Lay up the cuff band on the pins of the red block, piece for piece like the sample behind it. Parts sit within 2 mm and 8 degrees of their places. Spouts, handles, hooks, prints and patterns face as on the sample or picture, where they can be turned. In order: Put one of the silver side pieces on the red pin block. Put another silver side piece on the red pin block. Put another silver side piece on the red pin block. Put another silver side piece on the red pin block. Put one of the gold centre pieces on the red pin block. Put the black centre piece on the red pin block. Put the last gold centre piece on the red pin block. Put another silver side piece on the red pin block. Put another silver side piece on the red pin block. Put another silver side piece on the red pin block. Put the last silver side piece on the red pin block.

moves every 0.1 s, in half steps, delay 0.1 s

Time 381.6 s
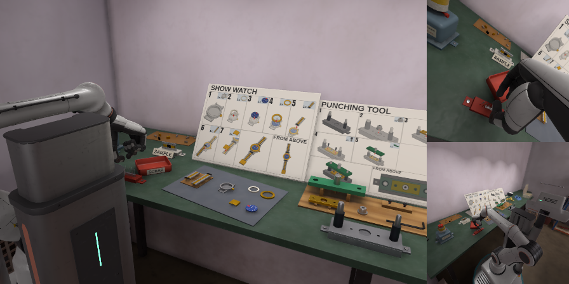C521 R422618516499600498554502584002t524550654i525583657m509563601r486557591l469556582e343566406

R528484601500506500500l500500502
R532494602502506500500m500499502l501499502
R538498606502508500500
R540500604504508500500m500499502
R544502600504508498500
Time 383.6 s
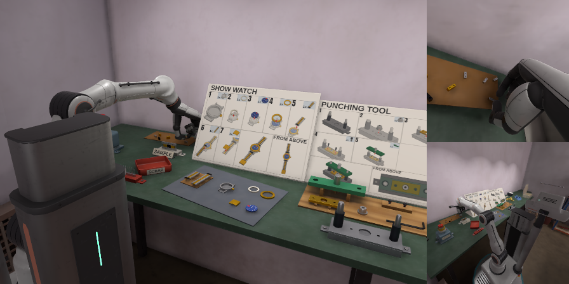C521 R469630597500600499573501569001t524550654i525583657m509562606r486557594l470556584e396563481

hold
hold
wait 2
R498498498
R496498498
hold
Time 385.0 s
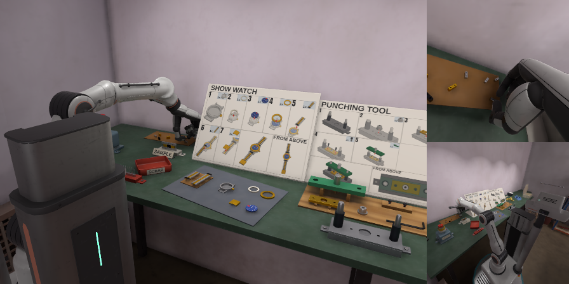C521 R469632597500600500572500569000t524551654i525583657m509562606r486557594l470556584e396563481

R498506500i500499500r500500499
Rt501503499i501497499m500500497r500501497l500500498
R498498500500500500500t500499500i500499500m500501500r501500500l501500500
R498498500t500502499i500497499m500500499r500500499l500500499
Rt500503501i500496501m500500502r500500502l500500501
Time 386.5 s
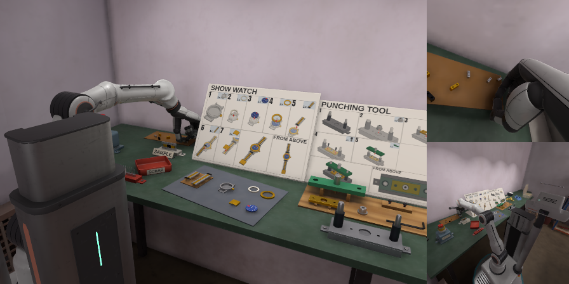C521 R468634598500600500572500570000t524555654i526577657m509562598r486557588l470556579e396563482

R493440488500496500500m500500496r500501496l500501497
R485426477500492500500m500500496r499501496l500501497
R471428454500486500500m500500496r499501497l500501497
R458444430500482500500
R449466417500480500500m500502498r500502498l500501498
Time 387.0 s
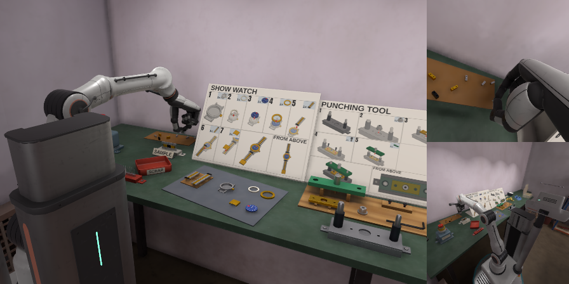C521 R465619593500600500567500574000t524555654i526577657m509562592r486558582l470558574e393559476

R445484413498480500500
R443494409498484502500
R445498409498490502500m500501499r499502499
R445500407
R443502407496498502500
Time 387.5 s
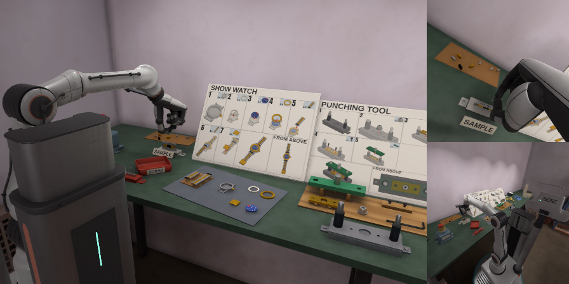C521 R451614570501600501555498583000t524555654i526577657m509564589r486560580l469559572e380552452

R443500409
R443500411
R443500409
R443502407
R445502411
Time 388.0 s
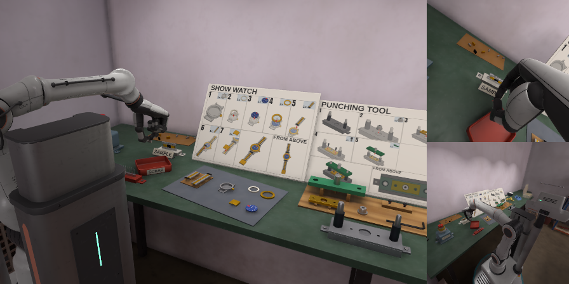C521 R436614546501600501555498584000t524555654i526577657m509564589r485561579l469559572e364553428

R443504409
R445510413
R449516419
R458522432
R467524448
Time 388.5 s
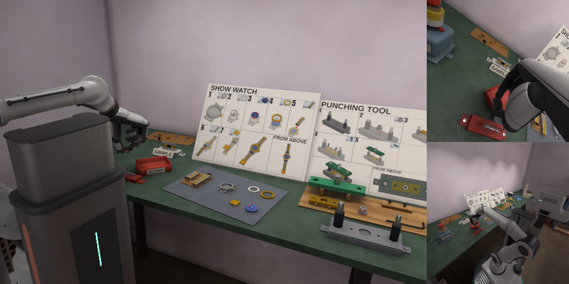C521 R421616523501600502555498584000t524555654i526577657m509564589r485561579l469559572e349563407

R480524465
R487522479
R494514492
hold
hold
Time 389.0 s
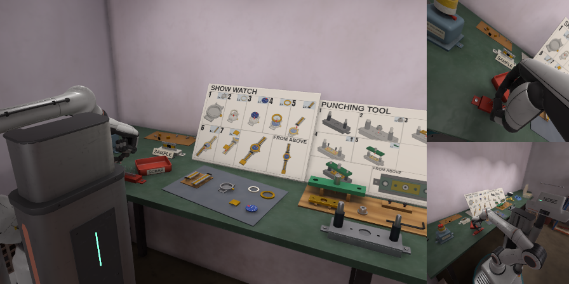C521 R416621514500600501555499584000t524555654i526577657m509564589r485561579l469559572e343569399

R500500500
hold
R502502502
R502506504
R504508504
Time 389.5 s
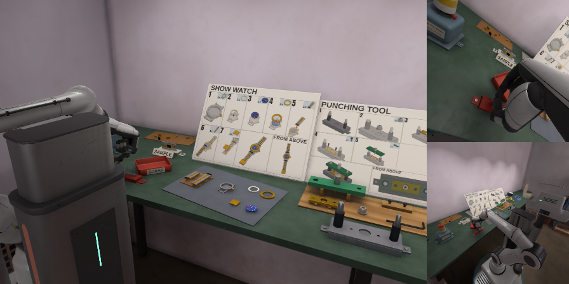C521 R416622514500600500555500584000t524555654i526577657m509564589r485561579l469559572e343569400

R504508502
R502510502
R500510502
R500510500
R500510500
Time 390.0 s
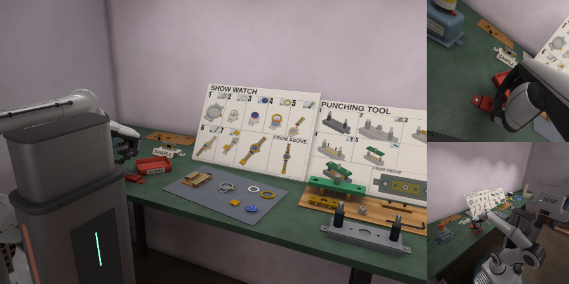C521 R417624514500600500555500584000t524555654i526577657m509564589r485561579l469559572e343569400

R500512500
R500514500
R500512500
R500510500
R500512500
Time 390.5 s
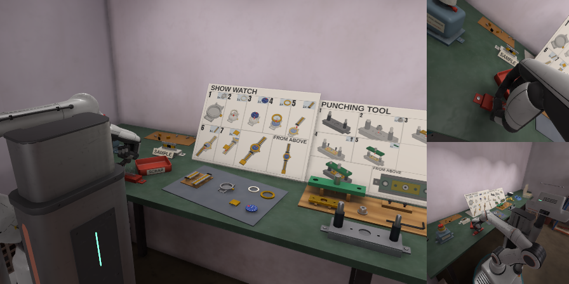C521 R417627514500600500555500584000t525555654i526577657m509564589r485561579l469559572e343569400

R500512500
R500512500
R500512500
R500512500
R500508500t501503498i501497498
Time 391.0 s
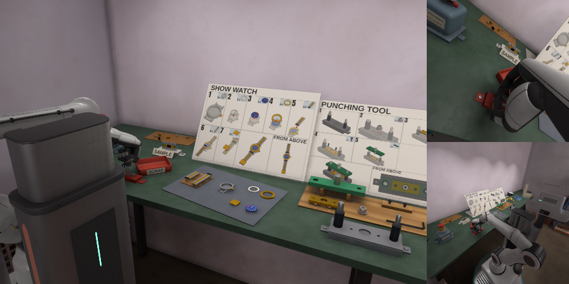C521 R417630514500600500555500584000t525555654i526577657m509564589r485561579l469559572e343569400

Rt500501500i500499500
Rt500499500i500501500
Rt500498500i500502500
Rt500497500i500503500
Rt500496500i499506500m500498506r500497504l501498505
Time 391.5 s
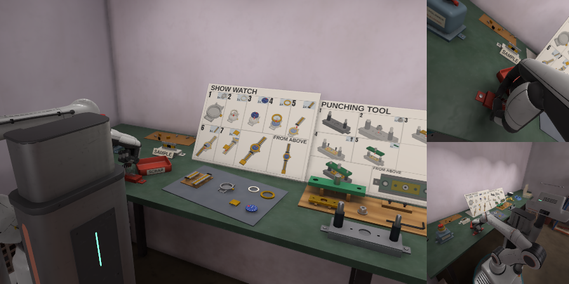C521 R417631514500600500555500584000t525554654i526578657m509564589r485561579l469559572e343569400

Rm500497510r501496505l500498505
Rm500497511r500498508l501498508
Rm500498506r500499505l501499506
R500500504m500499504l500500504
Rm500500503r500500503l500500502
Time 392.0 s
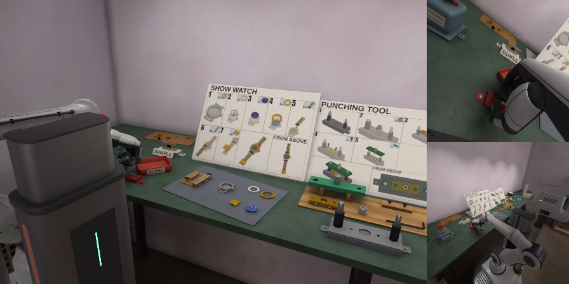C521 R417631514500600500555500584000t525550654i525584657m509560601r486557588l469556581e343569400

Rr500500503l501500502
Rm500501502r500500503
Rm499501502r500500503l501500502
R500498500l500499501
R500484500m500501502r500500502
R500464502
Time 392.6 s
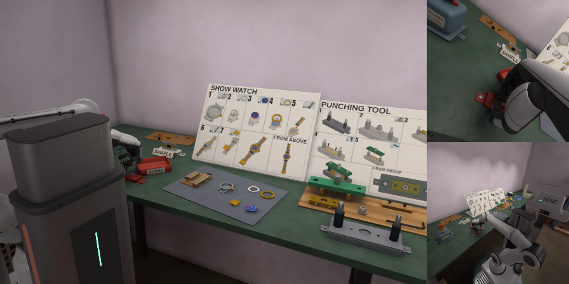C521 R417631515500600500555500584001t525550654i525584657m509561604r486557593l470556584e343569400

R503440512m500501501l501500500
R507426526500498500500
R517440557500494500500
R527464587500488500500
R532484606500482500500
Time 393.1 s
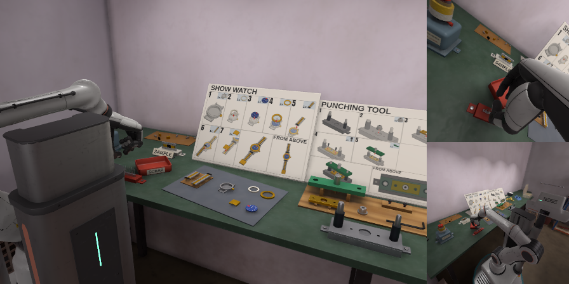C521 R419616520500600500553500585001t525550654i525584657m509561605r486557594l470555584e348564405

R534494606500478500500
R534500608502474500500
R534502608504470500500
R534502608504466500500
R534502608504466500500
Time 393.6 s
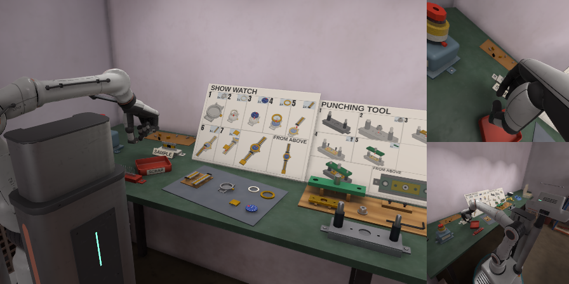C521 R428614549500600498533501594001t525550654i525584657m509562605r486557594l470555584e365553430

R534502606504466500500
R534500608504464500500
R534500608504464500500
R534502604504466502500
R532506600504470502500
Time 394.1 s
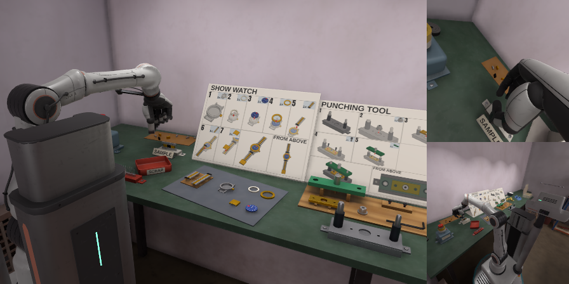C521 R437614578501600498500502600001t525550654i525584657m509562605r486557594l470555584e385553460

R532510598504472500500
R530520594504476500500
R527536591504478500500
R522550575502484500500
R517554553502490500500
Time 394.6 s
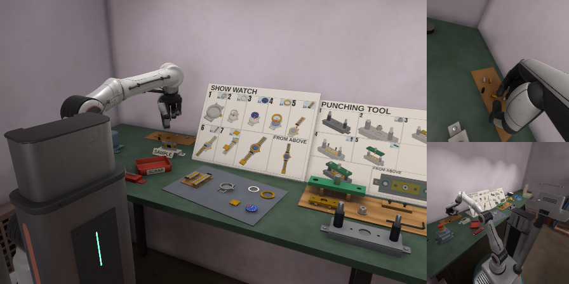C521 R446619604500600499475501597001t525550654i525584657m509562605r486557594l470555584e403569488

R510548533504494500500
R505534518
R502518506
hold
hold
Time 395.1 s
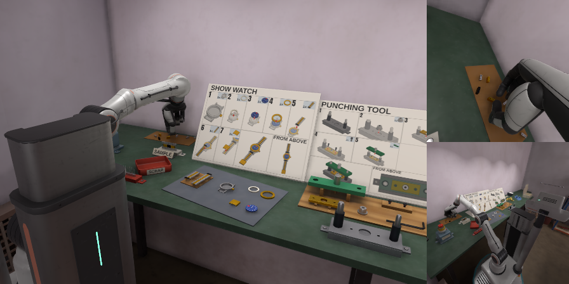C521 R448630613500600500470500595001t525550654i525584657m509562605r486557594l470555584e408577496

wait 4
R498498498
hold
R498498498
hold
hold
R492504498
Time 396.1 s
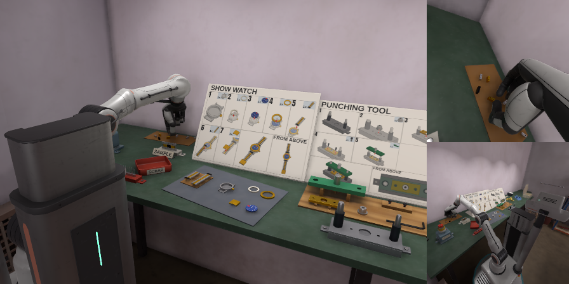C521 R449630613500600500470500595001t525550654i525584657m509562605r486557594l470555584e408576496

R486510501500498500500t500502500i500497499
R488512501t500501500r500500499
R494512500t500503499i501496498m500500497r500500497l500500497
R496508500t500499500i500499500m500501500r500499500l500500501
R498502500t500502499i500498499m500500499r500500499l501500500
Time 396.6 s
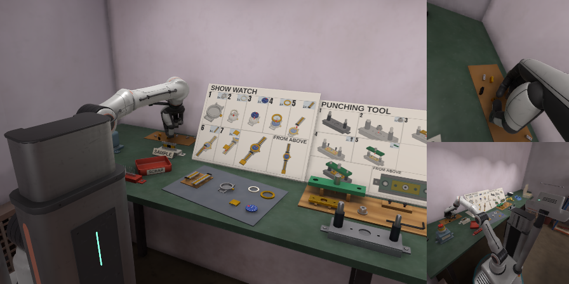C521 R447633613500600500469500595000t525552654i526581656m509562604r486557592l470556583e407576495

Rt500500501i500499501m500500502r500500502l500500502
Rt500501500i500499500m500500501r500501500l501500500
Rt500501501i500499501r500500501l500500501
Rt500504500i501495500
Rm500500501
Rt500504500i501495500
Rt500499500i500499500
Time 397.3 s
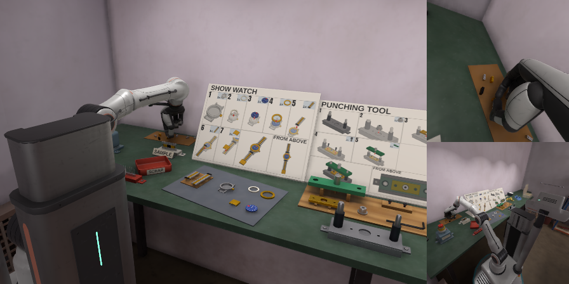C521 R447633613500600500469500595000t525555654i527577657m509562605r486557594l470555585e407576495

Rt500501499i500497498m500500499r500500499l500500499
Rt500504497i500495496m500500496r500500496l501500496
Rt501506497m500499495l501501496
Rm500500495r500500496l501501496
Rt501507497i501495498m500500495r500500496l501501496
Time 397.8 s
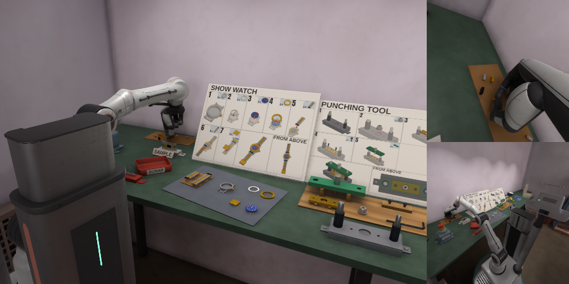C521 R447633613500600500469500595000t524555655i526576656m509561602r486557590l470556582e407576495

Rm500500495r500500496
Rm500500496r500501496l500501497
R498496498i501494497m500500496r500501496l500501497
R498482498m500500496r499501496l500501497
R498462494m500500496r499501496l500501497
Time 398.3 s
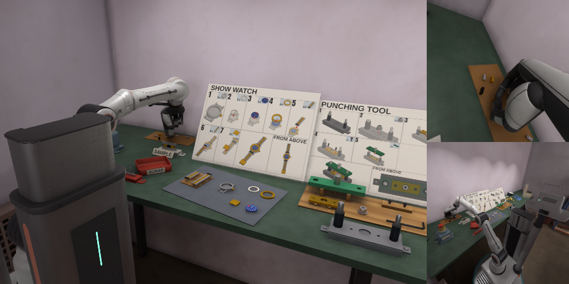C521 R446633613500600500469500595000t524555655i526577657m509561595r486557584l470558576e407576495

R497438482500504500500
R492424464500508500500m500502498r500502498l500501498
R486430439500512500500
R483452417500516500500
R482472401498522500500m500501499r499502499
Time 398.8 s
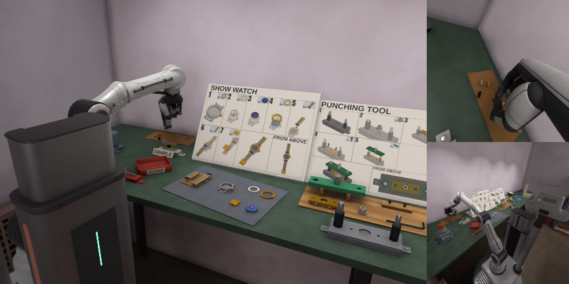C521 R445618606500600501475500597000t524555655i526577657m509563590r486559580l469559573e403569488

R480486399498524500500
R478494395498526500500
R478498395498530500500
R480498393498532500500
R478498391498532500500
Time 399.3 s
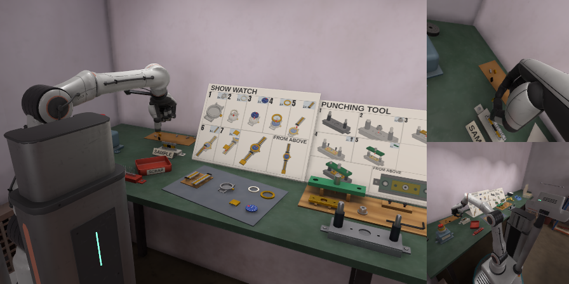C521 R440614578500600501498499600000t524555655i526577657m509564589r485561579l469559572e386554460

R478498393498532500500
R480498391496534500500
R480498391496534500500
R478498393496532500500
R478498393496528500500
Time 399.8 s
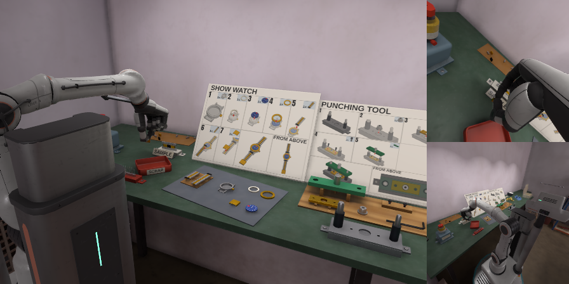C521 R434614549500600502530498595000t524555655i526577657m509564589r485561579l469559572e366552433

R480498393496526500500
R480504395496522500500
R482508399496518500500
R485514415494514500500
R488518431494510500500
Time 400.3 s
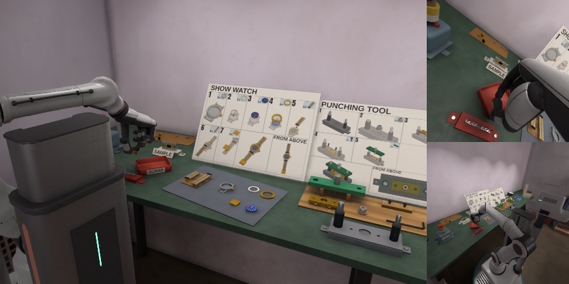C521 R429615523500600502549498587000t524555655i526577657m509564589r485561579l469559572e346561413

R491520452
R494518470
R499512486
hold
R500500502
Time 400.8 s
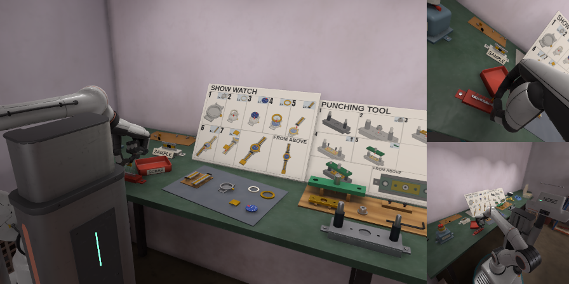C521 R426620509500600501555499584000t524555655i526577657m509564589r485561579l469559572e336567409

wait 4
R500500502
hold
hold
hold
R500502502
R500504504
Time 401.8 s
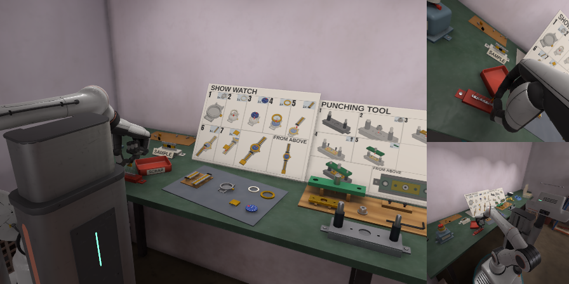C521 R426621509500600500554500584000t524555655i526577657m509564589r485561579l469559572e336567410

R502506504
R504506504
R504508502
R502510500
R500512500
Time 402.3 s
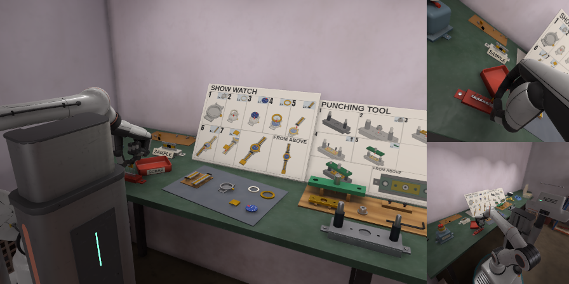C521 R427622509500600500554500584000t524555655i526577657m509564589r485561579l469559572e337566410

R498512502
R498512502
R500512500
R500512500
R500510500
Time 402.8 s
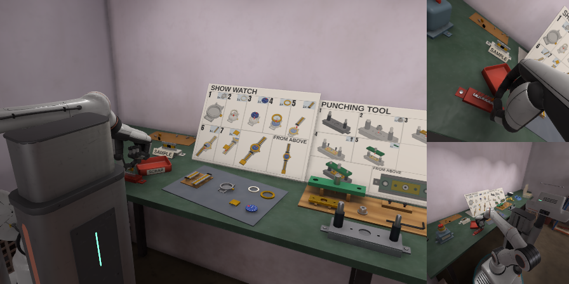C521 R427625509500600500554500584000t524555655i526577657m509564589r485561579l469559572e337567410

R500510500
R500510500t501505498i501495497
R500506502t500502499i500498499
Rt500499500i500501500
hold
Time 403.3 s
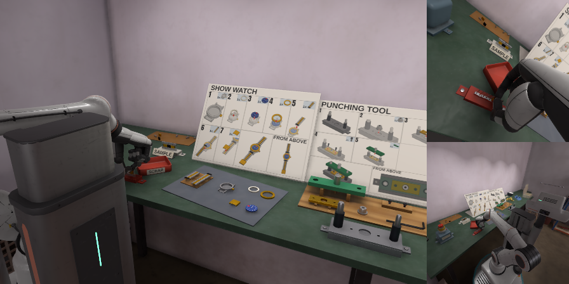C521 R427628509500600500554500584000t524555655i526577657m509564589r485561579l469559572e337567410

Rt500498500i500503500
Rt500497500i499503500
Rt500495500i499506500m500499502r500499501l500499501
Rt500497500m500499508r500498506l501498505
Ri500502500m500499508r500498505l501498504
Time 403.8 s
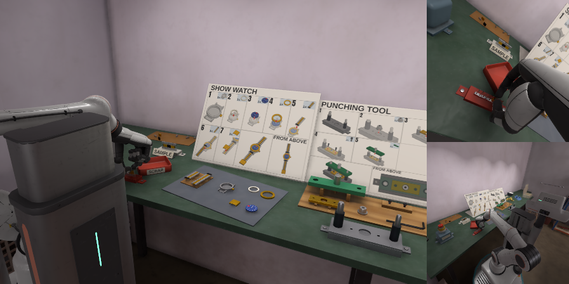C521 R427628510500600500554500584000t524551655i526581657m509564589r485560580l469559572e337567410

R498488500m499500509r500498509l501498507
R498472500m499502505l500499505
R501452514i500500499m500500503r500499506l500500504
R502440534m500500503l501500502
R506448562r500500503l501500502
